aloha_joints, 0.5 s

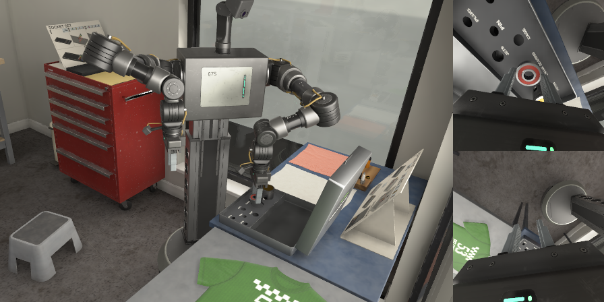R joints 123 38 -126 135 -62 8 90, 399 -268 233, 0 0 -100, -100 0 0, 34. L joints 88 7 -114 110 -68 -10 93, 409 69 62, 0 0 -100, -99 14 0, 51. Torso joints 779. Base. Camera 1596 -469 916, -84 28 -45, 29 96 7
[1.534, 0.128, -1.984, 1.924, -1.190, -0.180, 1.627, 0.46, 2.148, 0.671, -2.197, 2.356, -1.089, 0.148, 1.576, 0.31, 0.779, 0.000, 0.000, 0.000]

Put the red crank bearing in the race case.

[1.517, 0.128, -1.993, 1.911, -1.182, -0.196, 1.615, 0.38, 2.148, 0.671, -2.197, 2.356, -1.089, 0.148, 1.577, 0.31, 0.779, 0.000, 0.000, -0.001]
